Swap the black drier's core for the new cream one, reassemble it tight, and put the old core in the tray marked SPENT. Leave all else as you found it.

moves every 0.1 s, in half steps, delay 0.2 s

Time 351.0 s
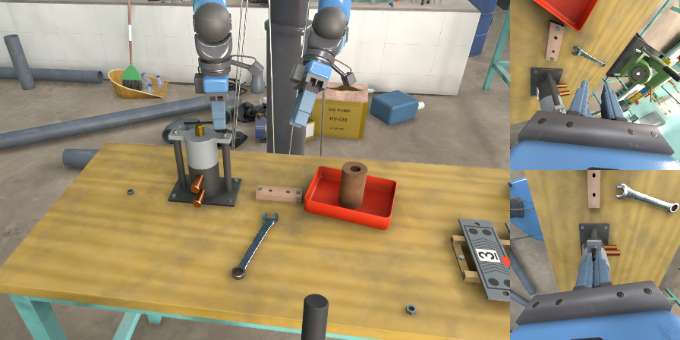C536 R480617459500600500505500400005e470559539 L522612452472575441514442420026e557596561

R500476502 L454496552472520457500
R502470502500502496500 L454496550470522457500
R504474506501516484500 L454494548469524459500
R504482510501532470500 L454494548469526461500
R503490514501542460500 L454494546467526461500
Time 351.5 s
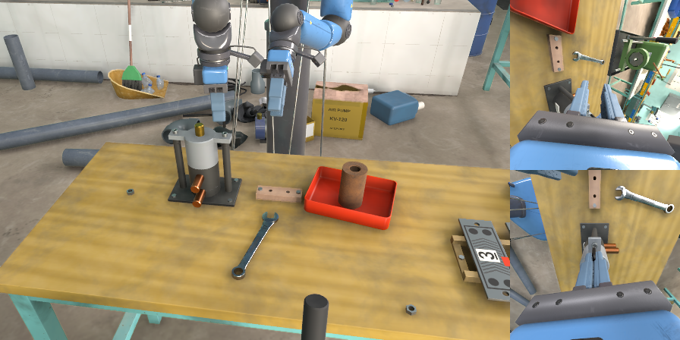C536 R481611460503600500503500400005e469560539 L510611466489565425474425439026e563596572

R503494518502546456500 L452494544467526463500
R503496520506546454500 L452492544467526467500
R503494518510546452500 L454492544465528467500
R505492516514544452500 L458492543465526469500
R505492516518544453500 L461494541467524473500
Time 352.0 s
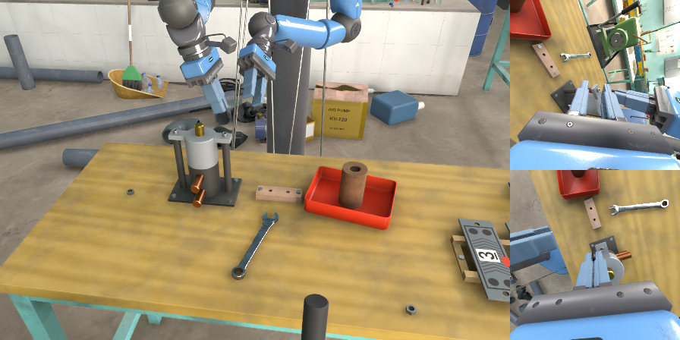C536 R482609464539592494464510407005e459569547 L497609478488543411436428474026e571595574

R503492516522542453500 L461494537469524475500
R501492518526540451500 L465494533473522477500
R501492518528538451500 L473494527479516483500
R501490518528534455500 L481496519486510490500
R502492512519524467500 L488498512490508492500
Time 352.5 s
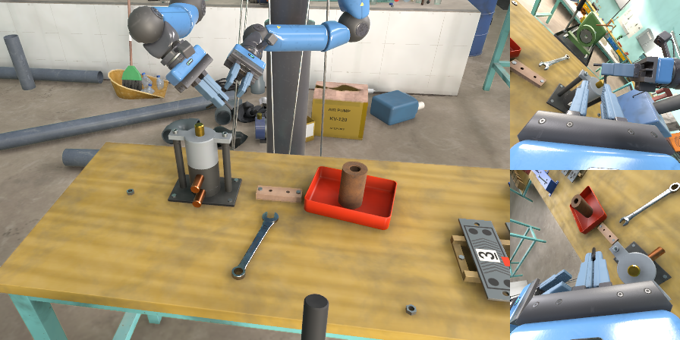C536 R483606469575564486443553437005e451576556 L486607489475519405417445511026e576594572

R500494506513514478500 L494498508492506494500
R502498504508508486500 L496500506
R502500502504506492500 L496500502498502498500
L498498500
hold
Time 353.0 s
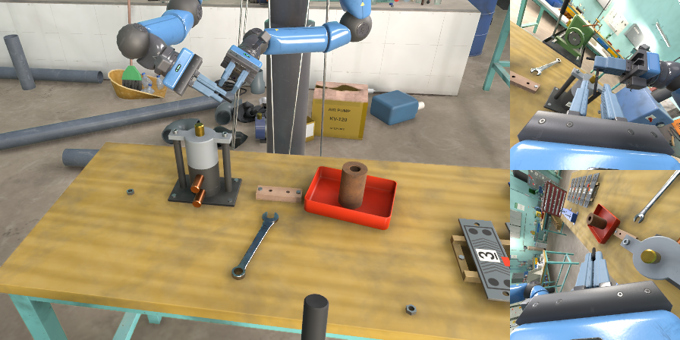C536 R483605471585550482448570452005e450579560 L483607491471515405415450518026e576594572

hold
hold
hold
L496502488
L491506474498500500500
L489506470
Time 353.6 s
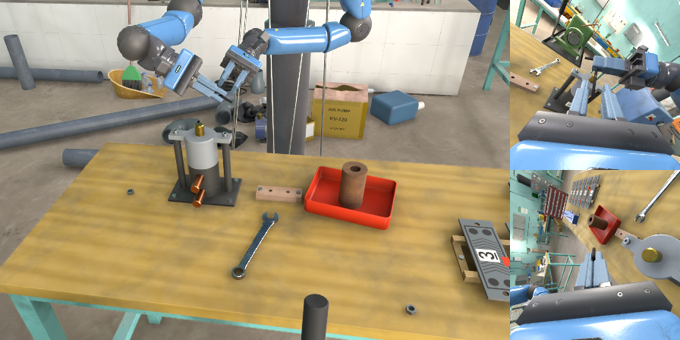C536 R483605471585550481448571452005e450579560 L483607490471515405415450518026e576594572

L489504470
L491504474
L493504478
L496502488
hold
